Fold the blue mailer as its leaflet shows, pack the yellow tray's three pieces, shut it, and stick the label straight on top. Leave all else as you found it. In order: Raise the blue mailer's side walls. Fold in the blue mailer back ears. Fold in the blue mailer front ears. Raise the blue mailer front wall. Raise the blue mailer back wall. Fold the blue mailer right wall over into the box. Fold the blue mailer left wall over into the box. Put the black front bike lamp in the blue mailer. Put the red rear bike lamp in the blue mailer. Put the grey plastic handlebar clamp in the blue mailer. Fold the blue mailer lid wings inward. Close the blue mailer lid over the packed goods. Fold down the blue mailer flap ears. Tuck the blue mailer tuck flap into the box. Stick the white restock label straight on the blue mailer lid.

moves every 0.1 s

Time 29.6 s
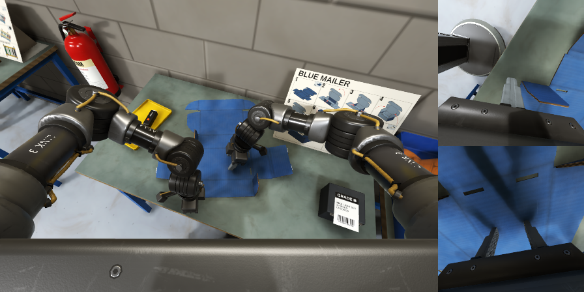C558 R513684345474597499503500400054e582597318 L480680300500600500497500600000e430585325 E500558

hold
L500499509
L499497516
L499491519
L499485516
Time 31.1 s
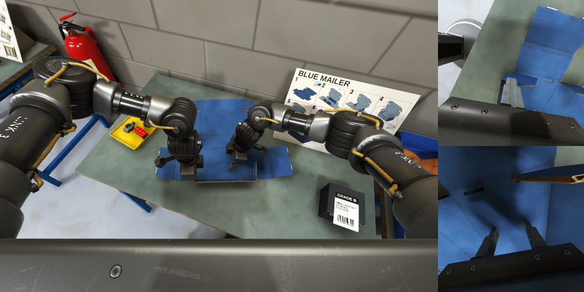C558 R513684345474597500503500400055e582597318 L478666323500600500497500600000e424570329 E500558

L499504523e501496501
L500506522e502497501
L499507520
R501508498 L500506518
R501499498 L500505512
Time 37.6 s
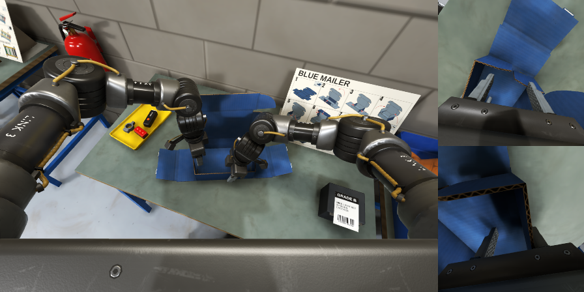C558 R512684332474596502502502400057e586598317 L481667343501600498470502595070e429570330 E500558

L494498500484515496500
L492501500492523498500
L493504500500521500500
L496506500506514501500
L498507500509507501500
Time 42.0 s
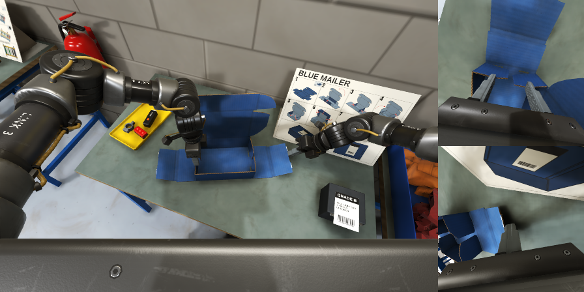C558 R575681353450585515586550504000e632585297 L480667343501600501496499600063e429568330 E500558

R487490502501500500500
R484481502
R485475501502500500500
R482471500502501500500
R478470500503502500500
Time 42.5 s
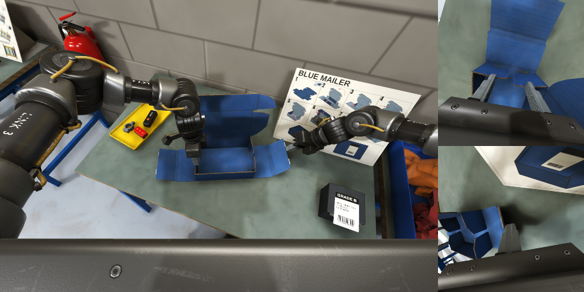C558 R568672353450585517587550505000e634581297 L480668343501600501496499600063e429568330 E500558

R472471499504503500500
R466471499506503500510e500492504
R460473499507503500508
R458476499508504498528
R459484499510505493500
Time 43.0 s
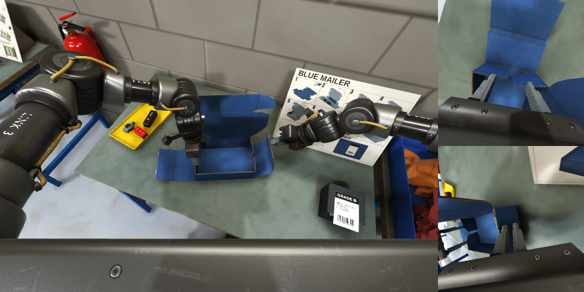C558 R552658352453583530588548505007e633578299 L480668343501600501496499600063e428568330 E500558

R462492499512505489540
R467500499511504486536
R472506499509504483540
R478512499507502480530
R483517500505501478519
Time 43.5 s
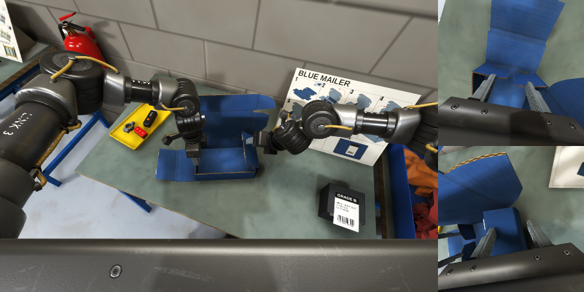C558 R536657351476585547597524505073e615582312 L480668343501600501496499600063e429568330 E500558

R486523501503500479500
R488528501501500482484
R494532501500500488500
R498532501499500493461e479513501
R503530501499500495500
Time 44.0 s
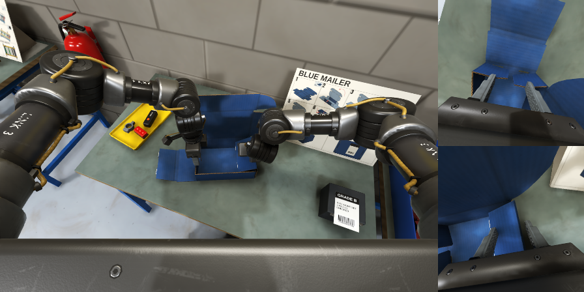C558 R531670350498586550600499505051e593588320 L481668343501600501496499600063e429568330 E500558

R504526501500500496481
R505522500500500497500
R506518500
R509510501499500499497
R511502501499500499496
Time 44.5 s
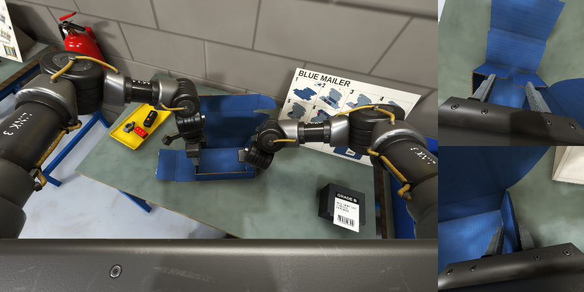C558 R533678351501587550600495505030e592592319 L481668343501600501496499600063e429568330 E500558

R515499502
R514497503501499500494
R509501502
R503507502
R500510502
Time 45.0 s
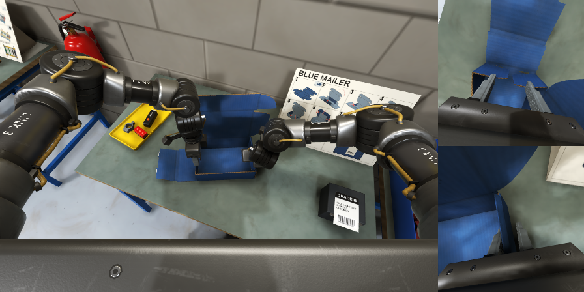C558 R537679351501587550600495506024e595591318 L480668343501600501496499600063e428568330 E500558

R500513502
R500515502
R501516502
R502515503
R502515503
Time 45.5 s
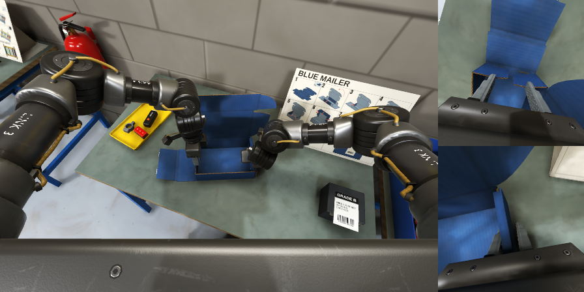C558 R536682351501588547600495506023e594592318 L481668343501600501495499600063e429568330 E500558

hold
hold
hold
hold
L499499499
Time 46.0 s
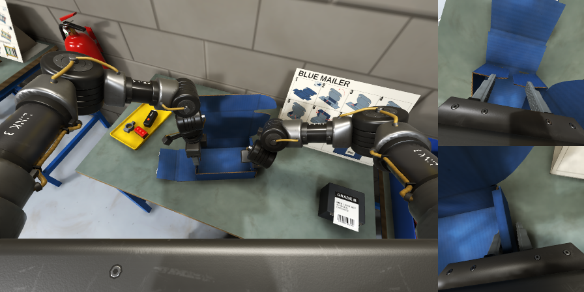C558 R536682351502589545600495506023e594592318 L481668344501600500495500600063e429568331 E500558

L496489498500500501494
L485482498
L469481497500500501482
L454486497
L444491497499501500488e445485489
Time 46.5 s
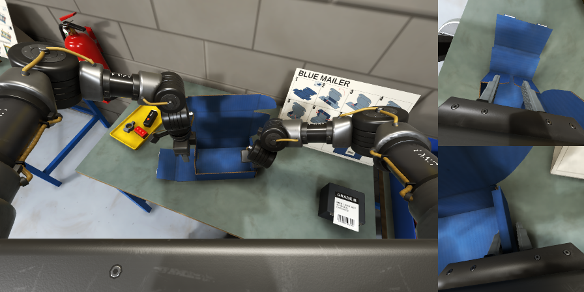C558 R536682350502589545600495506023e594592318 L469660341500600501495499600046e417563330 E500558

L440494497500506498500e442487484
L442495496501514497489e438487478
L455498499503530494500e442490475
L470502501506545491491e450495474
L481504504510554490500e457498474
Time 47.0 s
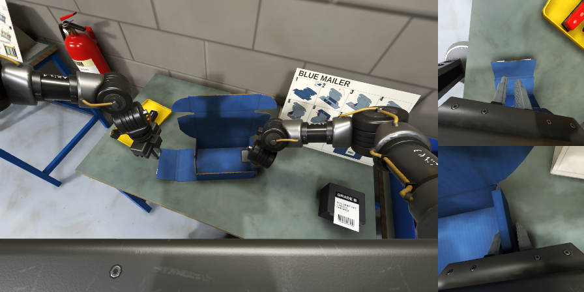C558 R537682350502589545600495506023e594592318 L445658339510599504533493594015e389558319 E500558

L486505505513555490494e462500474
L488505505515555491500e467501475
L488508506518553491493e470503475
L488520510520547490500e473514474
L489533514521539489500
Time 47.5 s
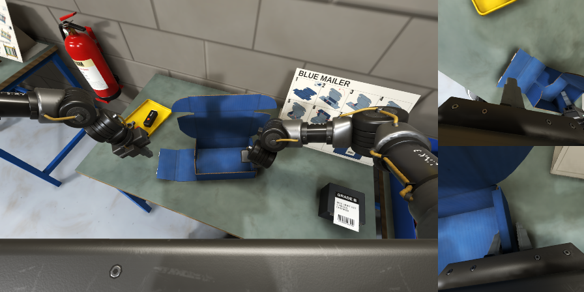C558 R536682350502589545600495506023e594592318 L438662341533594512589465528000e373559307 E500558

L491545517516523489500
L495548518510508490500
L505539513505501493500
L512527508502499496500
L512514505
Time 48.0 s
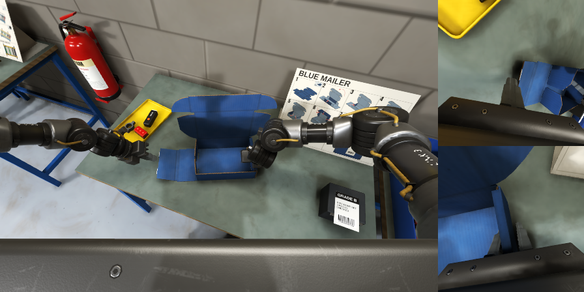C558 R537682350502589545600495506023e594592318 L437680346549585519586450503000e373575302 E500558

L506507503
hold
hold
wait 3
L502502502
hold
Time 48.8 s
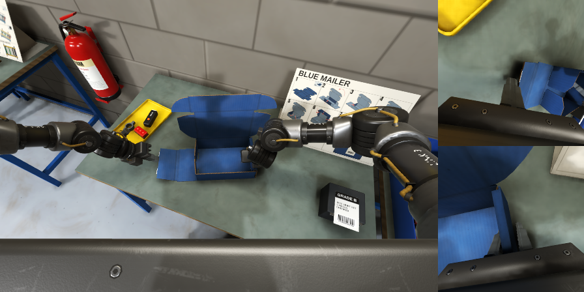C558 R537682350502589545600495506023e594592318 L438682346549585520586450504000e374577303 E500558

hold
hold
L507496503500500500500
L513490503501499500500
L515481503
L515475502501499500500
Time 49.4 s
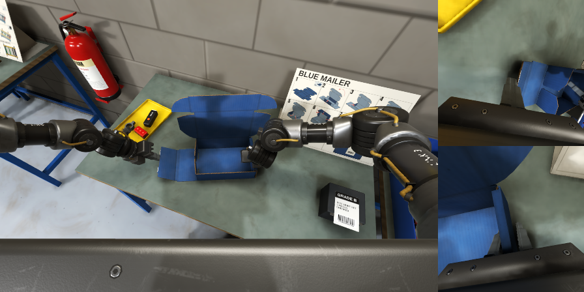C558 R537682350502589545600495506023e594592318 L442678347549585521586449504000e374575303 E500558

L518471503502499500500e498484504
L522471503503498501500e500485505
L529471503504497501500e504487508
L535472503505497501510e509491511
L540474504506497501508e515494515
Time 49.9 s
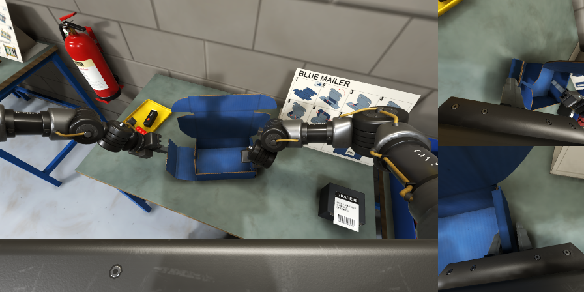C558 R537682350502589545600495506023e594592318 L453663347547584529587450504000e375568306 E500558

L542476504507496503528e522495520
L542484504509495508500e534498527
L539492503511495512540e546499532
L535500503510495515535
L530506503508496518540
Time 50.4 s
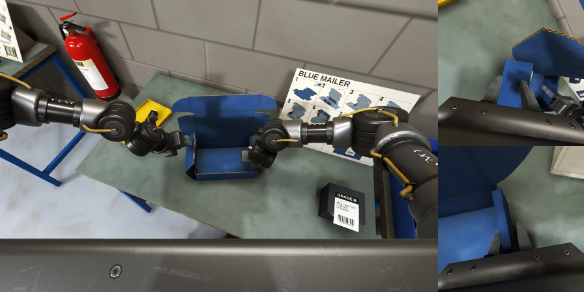C558 R537682350502589545600495506023e594592318 L472655348532583545593463504045e393567320 E500558

L523513503505498521529
L517517504503499523518
L514523504501500521500
L513529504500500518484
L508533503499499513500
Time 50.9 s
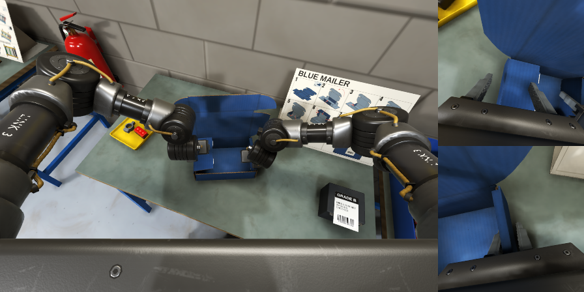C558 R536682350502589545600495506023e594592318 L481663348503586551600494504072e428570330 E500558

L503533502499499508467
L498530502499500505500
L496527502499500504484e510514496
L495523502499500503500
L494519502499500502497
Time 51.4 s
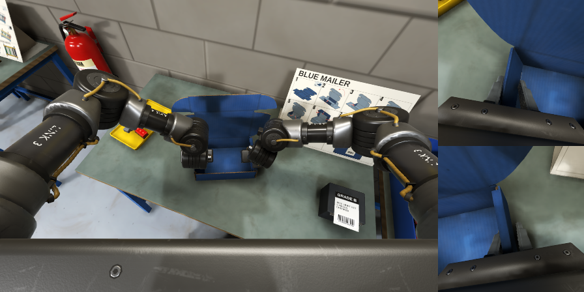C558 R537682350502589545600495506023e594592318 L481677348494586550600504505032e437578328 E500558

L492511502
L490503502
L486500502
L485499502500501501493
R500512505 L491502503
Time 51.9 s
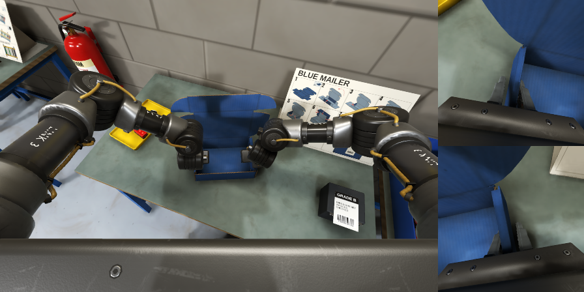C558 R537682350502589545600495506023e594592318 L477678348494587549600504505024e433578328 E500558

L497507503501500501500
L499511504
L499514503
R501512504 L499516503
L498517504
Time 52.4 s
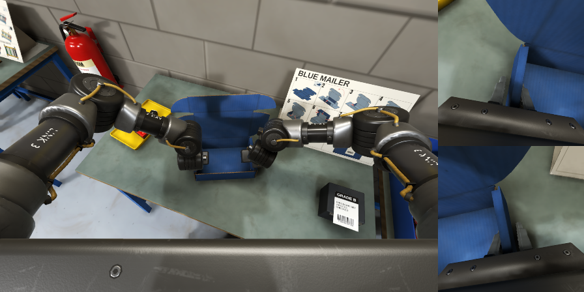C558 R537682351501589545600496506023e594592319 L477681348494587548600504505023e434580328 E500558

L498515504
L498515505
L498515505
hold
L496514506
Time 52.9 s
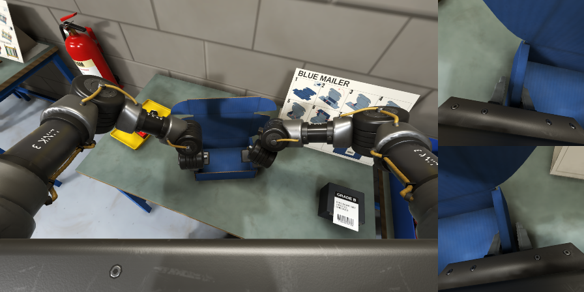C558 R536682351501589545600495506023e594592319 L478682348494589545600504505023e434581328 E500558

hold
hold
R500505504506500499503 L497506507506500501503
R499498504 L498498506506500501504
R498487502507500500500 L500487505
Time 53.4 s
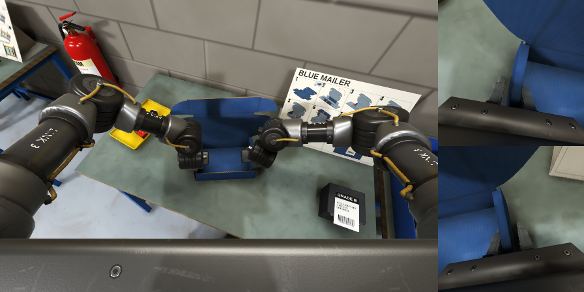C558 R537681350502589546600495506026e594592317 L477680347494589546600505505027e433580326 E500558

R498474499506500501503e502489504 L501475501
R498457493e499481509 L502458493e506476507
R500446489e493465518 L499447487503500500503e507465509
R513447489e497449520 L488447487e503454510
R530454491e511438516 L471456488500499500500e492451508
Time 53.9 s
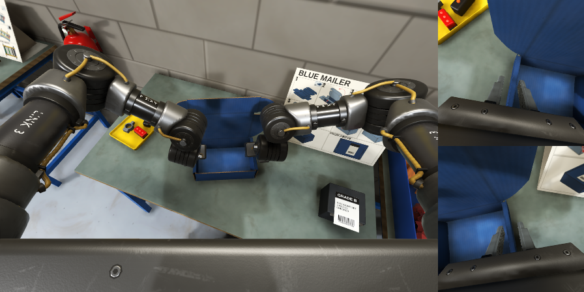C558 R539659346501586550600496506029e594579323 L475659343494586550600504505030e434566330 E500558

R551470494499503502500e544450497 L450472491499496499500e464463501
R563481494496507507494e575468473 L437486495498490496510e435480495
R558482492489518520500e595480451 L441497505495476487500e420491485
R542477490483529534487e592483438 L455501515492461479509
R527473490477537541500 L467504523490452476500
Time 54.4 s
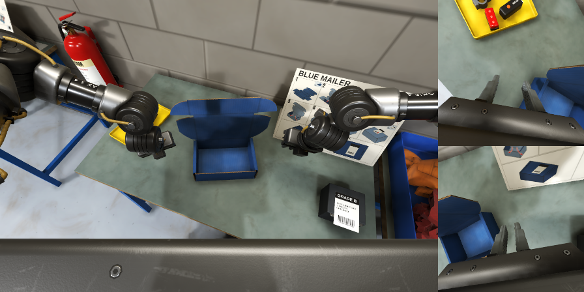C558 R564648342485592537594525475016e628562309 L449654344494591540589487543049e406556326 E500558

R519472491473539541494 L474505525489449477509
R515472491468539538500 L477506526489447479500
R515473491464538535497 L479506525489448482505
R515473490460537533500 L482505521490456486500
R515474490458535530495 L486503516493466490500e495503497
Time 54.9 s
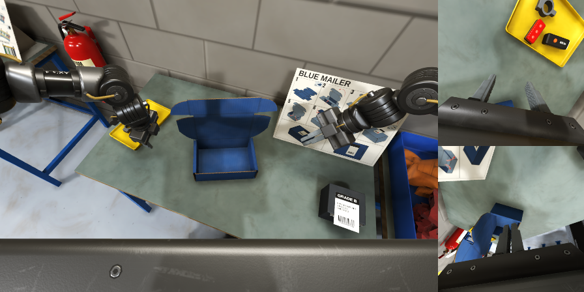C558 R572634337444583508532530410000e648558287 L439657356499598520521481596063e392559319 E500558

R512478491463528523500 L493502508496481495500
R509484494471519516500
R505491497483510509500
R501497499493503503500
hold
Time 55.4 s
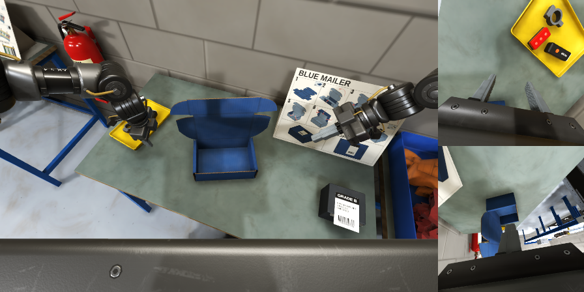C558 R575628335429571496506500400000e650558283 L437657357499598517510483598063e391559319 E500558

hold
hold
hold
hold
R500500499 L500500498
R500500498 L499499498
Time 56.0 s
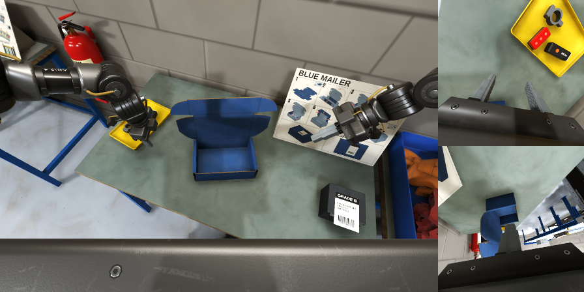C558 R575628335430571496506500400000e650558283 L438657357499598517510483598063e391559319 E500558

hold
hold
hold
hold
L499501499
R501500500 L498500499 B500500498
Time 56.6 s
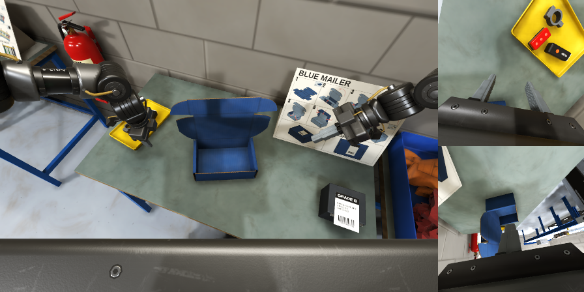C558 R575628335430571496506500400000e650558283 L437657357499598517510483598063e391559319 E500558

R502500499500501500500 L497500498500499500500 B500500496
R504500497 L497500498 B500500493
R505500496500501500500 L497500498500499500500 B500500491
R505500497500501500500 L495500497500499500500 B500500489
R504500498 L492500496500498500500 B500500487
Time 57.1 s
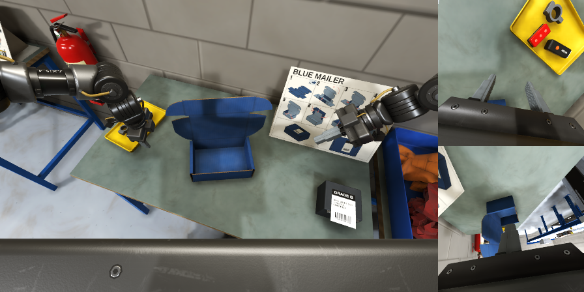C558 R577628334430571497504500400000e651558281 L435657356499598518508483598063e389559317 E500558

R503500498500501500500 L490500495500498500500 B500500485
R503500497 L488500494500498500500 B500500484
R503500497500501500500 L486500492500497500500 B500500482
R503500498 L484500491500497500500 B500500481
R503500498500501500500 L483500490500496500500 B500500480
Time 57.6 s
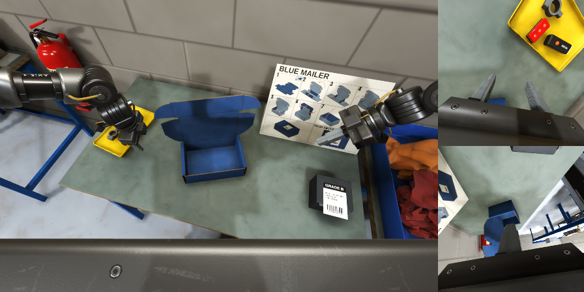C558 R578628332430571498503500400000e652558280 L428657352498598518503482598063e383559314 E500558

R502500498 L482500490500496500500 B500500479
R502500498500501500500 L480500489500496500500 B500500478
L480500488500496500500 B500500478
R501500499 L479500486500495500500 B500500477
R501500499 L479500486500495500500 B500500476
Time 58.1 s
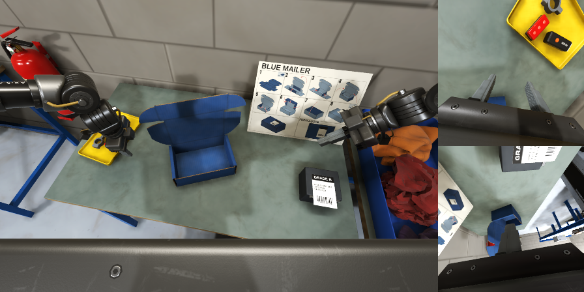C558 R579628332430571498502500400000e652558279 L418657346497598518496482598063e374558307 E500558

R502500499 L479500486500495500500 B500500477
L479500485499495500500e483495485 B500500477
L478500484499495500500 B500500477
L479500485500495500500 B500500477
R499500500 L479500484500495500500 B500500478
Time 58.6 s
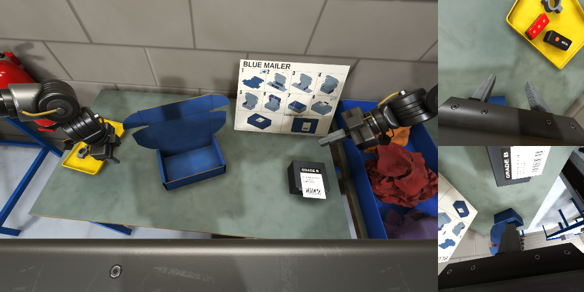C558 R580628332429571498502500400000e652558278 L408657339496598517487483598063e366557299 E500558

L480500483500495500500 B500500479
R498499501 L481500483500495500500 B500500481
R497500501 L482500484500496500500 B500500482
R497500502 L483500485500496500500 B500500483
R497500502500499500500 L484500486500496500500 B500500484
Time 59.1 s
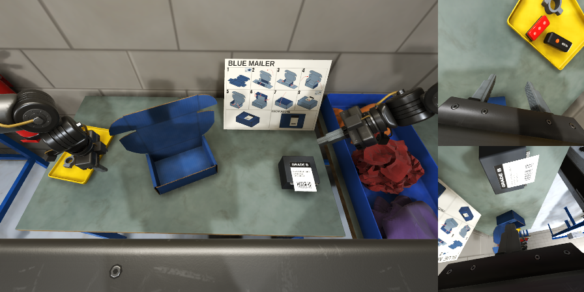C558 R579628332430571498502500400000e652558279 L399657331494598517480483596063e359557290 E500558

R497500502 L486500487500496500500 B500500486
R497500502500499500500 L487500488500497500500 B500500489
R496500502500499500500 L488500488500497500500 B500500491
R496499503 L490500490500497500500 B500500493
R496500503500499500500 L492500492 B500500494
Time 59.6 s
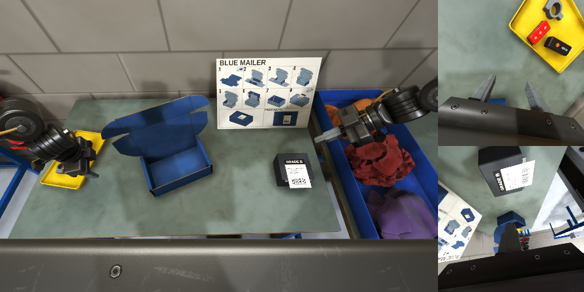C558 R577628334429571497504500400000e651558280 L393657325494598516474482595063e355557283 E500558

R497500502 L494500494500498500500 B500500496
R496500502500499500500 L495500495
R496500502500499500500 L496500496
R496500502 L497500496500499500500
R498500502500499500500 L498500497
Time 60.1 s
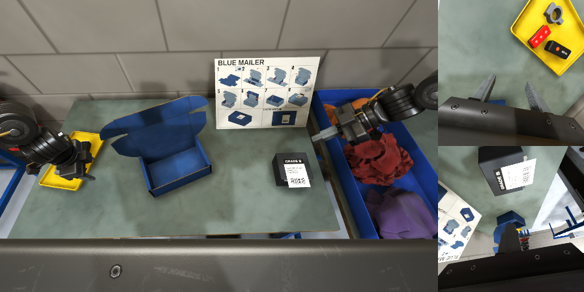C558 R575628335429571496505500400000e650559282 L391657323493598516472482594063e353557280 E500558

R499500501
L500500500
hold
hold
L492501507500491498500
L484503516499481496500
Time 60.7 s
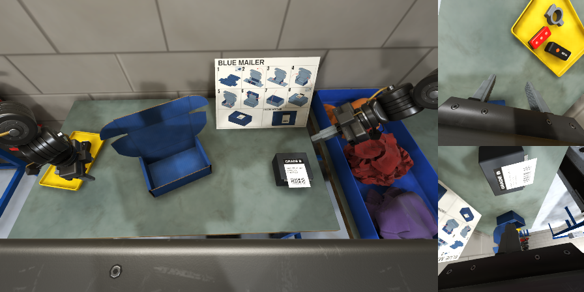C558 R575628335429571496506500400000e650559283 L390657323493598516469483593063e353557280 E500558

L472506528498467494500
L464509538497456492500
L458509544497449492500
L456509545496447493500
L458509542496450495500e523510533
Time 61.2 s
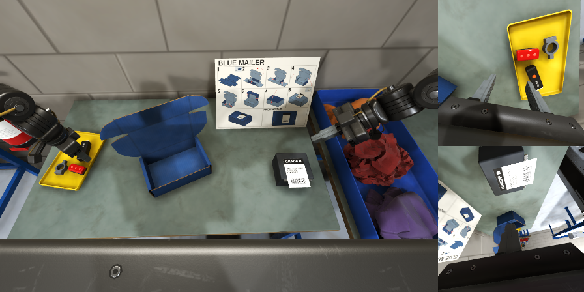C558 R575628335430571496506500400000e650559283 L372661341497600507412494547063e358560287 E500558

L462509539496453496500e530509539
L468506533496460497500
L475504525497470499500
L485503515498482500500
hold
